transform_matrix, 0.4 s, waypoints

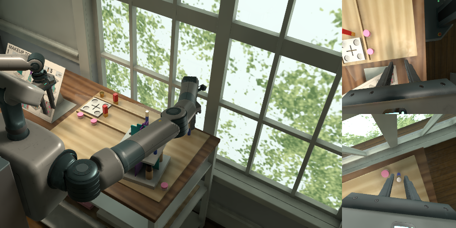R 833 -245 78, 8 -4 -100, -50 -87 0, 36. L 494 361 138, 0 -10 -99, -100 0 0, 40. Base. Camera -517 -853 1372, 68 36 -64, 50 -86 5
right matrix: 0.865 -0.496 0.077 0.833 -0.494 -0.868 -0.044 -0.245 0.089 0.000 -0.996 0.078; gripper: 0.036
left matrix: -0.001 -1.000 -0.003 0.494 -0.995 0.001 -0.104 0.361 0.104 0.003 -0.995 0.138; gripper: 0.040
base: 0.000 0.000 0.000

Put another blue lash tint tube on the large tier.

right matrix: 0.865 -0.496 0.077 0.833 -0.494 -0.868 -0.044 -0.245 0.089 0.000 -0.996 0.084; gripper: 0.009
left matrix: -0.001 -1.000 -0.003 0.494 -0.995 0.001 -0.104 0.360 0.104 0.003 -0.995 0.138
